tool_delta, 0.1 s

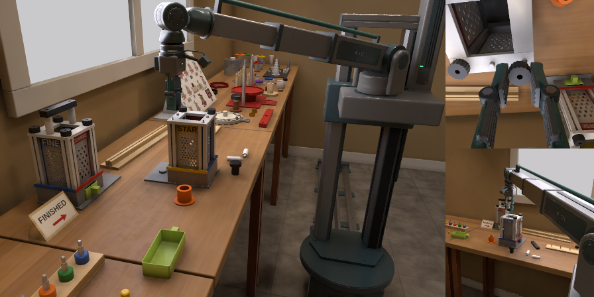R -132 263 995, 0 100 0, -28 0 -96, 24. Base. Camera 508, 1 37 93, 100 -2 0

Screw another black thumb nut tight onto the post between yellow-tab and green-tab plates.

R497507515500500494494
